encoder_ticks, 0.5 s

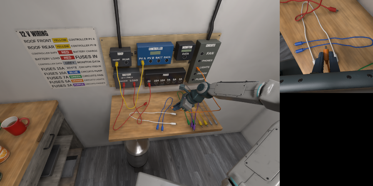R joints 46 49 58 109 -14 36 -71, 560 87 966, 8 53 -85, 99 -15 -1, 12. Torso joints 559. Base. Head 15 43. Camera 4 170 1576, 71 18 -68, 25 -97 0
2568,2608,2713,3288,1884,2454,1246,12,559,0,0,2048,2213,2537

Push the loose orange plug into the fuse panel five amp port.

2397,2438,2518,3266,1996,2278,1633,0,559,0,0,2048,2213,2537
